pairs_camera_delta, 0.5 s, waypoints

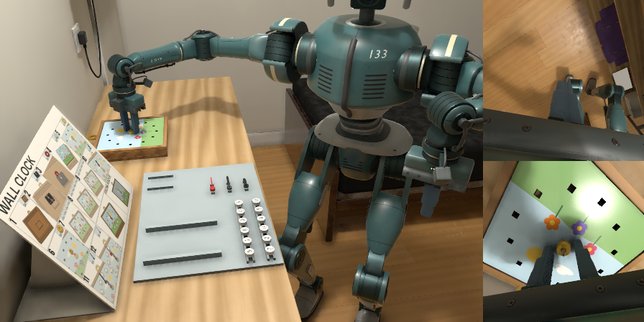R -355 -104 1418, 2 85 52, 85 26 -47, 31. L 367 95 868, 3 85 53, -83 -27 48, 0. Base. Camera 690, -3 -85 -52

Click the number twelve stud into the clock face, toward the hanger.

R: position x=+5 y=-18 z=-17 rotation rx=-0.3 ry=-7.3 rz=-4.5 grip=-1 | L: position x=+0 y=+0 z=+0 | base forward=+0 left=+0 turn_left=+0.0
